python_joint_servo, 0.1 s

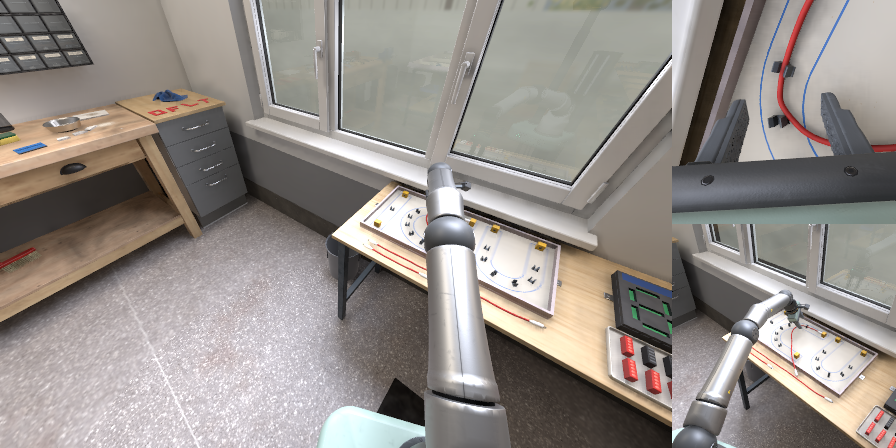R joints -6 68 -18 36 1 51 88, 859 -54 58, 43 -25 -87, -91 -12 -41, 58. Torso joints 350. Base. Camera 14 170 658, 72 17 -67, 23 -97 0
arm.servo_j([-0.096, 1.191, -0.310, 0.633, 0.020, 0.889, 1.536])
arm.gripper.move(0.058)
torso.move(0.350)
base.move(0.000, 0.000, 0.000)

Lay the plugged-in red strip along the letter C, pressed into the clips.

arm.servo_j([-0.059, 1.168, -0.209, 0.616, -0.008, 0.985, 1.157])
arm.gripper.move(0.060)
